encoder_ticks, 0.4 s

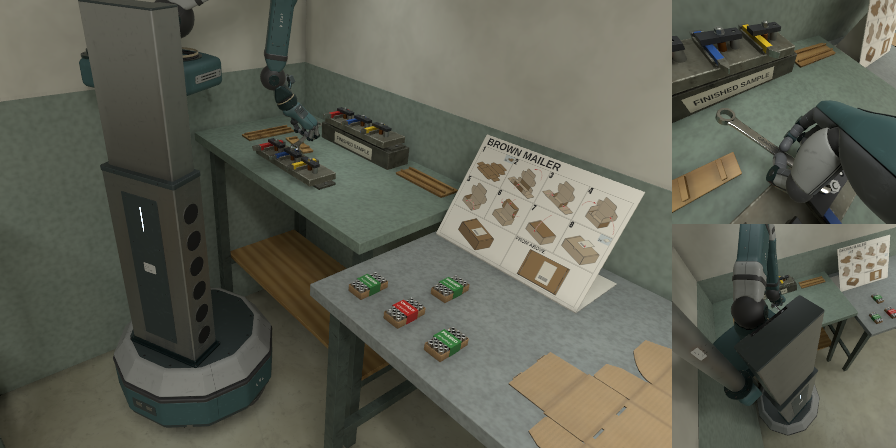R joints 53 50 138 -38 48, 314 -279 926, 38 23 -89, -1 -97 -26, 2, tips 20 34 106, 19 57 110, 7 45 63. Torso joints 820. Base. Camera -1118 -1054 1536, 79 36 -50, 43 -90 4
2652,2616,3621,1618,2592,2,20,34,106,19,57,110,7,45,63,820,0,0,2048

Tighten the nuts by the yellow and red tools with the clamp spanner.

2655,2617,3628,1608,2588,0,20,43,102,20,48,105,7,46,63,820,0,0,2048
